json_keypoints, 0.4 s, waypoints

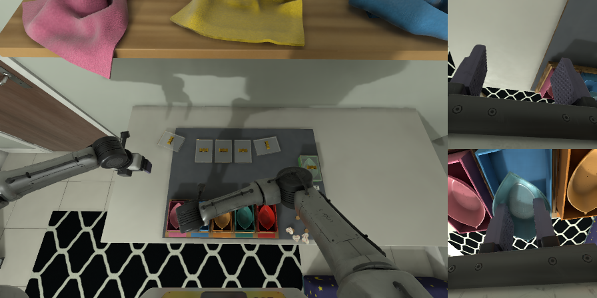R 216 100 97, 0 0 -100, -1 -100 0, 28. L 392 336 167, 0 0 -100, -1 -100 0, 81. Base. Head 0 69. Camera 216 0 822, 36 0 -93, 0 -100 0
{"right": {"points": [215.5, 100.3, 216.7, 216.1, 123.9, 96.6, 215.7, 76.3, 96.7]}, "left": {"points": [391.9, 335.2, 287.0, 391.2, 285.5, 166.8, 392.0, 386.0, 167.2]}, "base": [0.0, 0.0, 0.000], "head": [0.001, 1.199]}

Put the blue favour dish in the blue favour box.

{"right": {"points": [216.2, 100.1, 216.1, 216.8, 125.1, 96.0, 216.5, 74.7, 96.1]}, "left": {"points": [392.4, 335.1, 287.0, 392.0, 285.1, 166.9, 392.7, 385.7, 167.1]}, "base": [-0.1, -0.2, 0.000], "head": [0.003, 1.199]}
